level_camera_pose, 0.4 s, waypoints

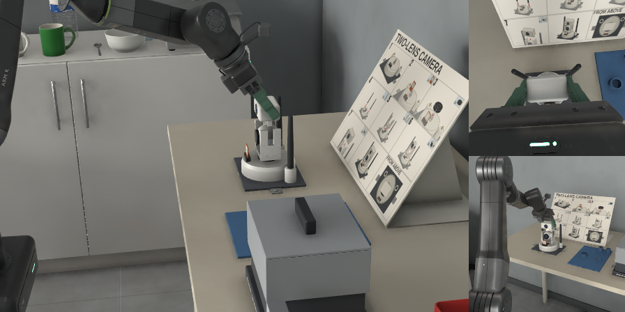R 58 548 1538, 56 83 8, 14 0 -99, 69. Camera 698, -1 39 92, 100 3 0
R514637634556583508514500401069

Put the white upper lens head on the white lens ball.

R515638635556583508514500401059
